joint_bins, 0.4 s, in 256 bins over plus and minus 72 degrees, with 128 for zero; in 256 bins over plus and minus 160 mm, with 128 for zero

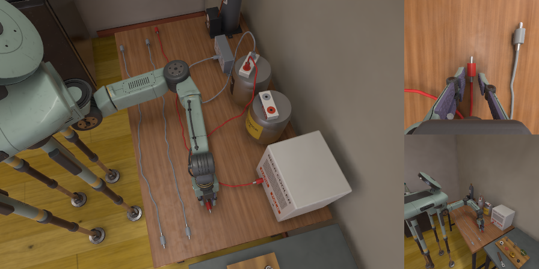R joints 9 94 85 107 -94 -80 -7, 429 -483 28, -8 -22 -97, -94 33 0, 28. Torso joints 556. Base. Camera 279 -676 1100, 24 36 -90, 82 -57 -1

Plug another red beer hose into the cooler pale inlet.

128 128 129 128 128 129 128 59 128 128 128 128
